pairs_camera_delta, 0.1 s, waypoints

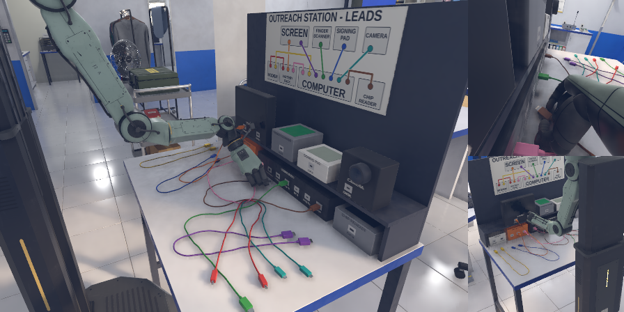R 114 100 1133, 44 76 48, 27 39 -88, 14, tips 22 33 129, 23 80 130, 8 53 89, -13 49 80. Camera 566, -1 -91 -42

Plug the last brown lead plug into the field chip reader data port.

position x=+0 y=+5 z=+2 rotation rx=+0.1 ry=+0.0 rz=-0.1 thumb thumb_x=+0 thumb_y=+0 thumb_z=+0 index index_x=+0 index_y=-1 index_z=+0 middle middle_x=+0 middle_y=+0 middle_z=+0 ring ring_x=+0 ring_y=+0 ring_z=+0
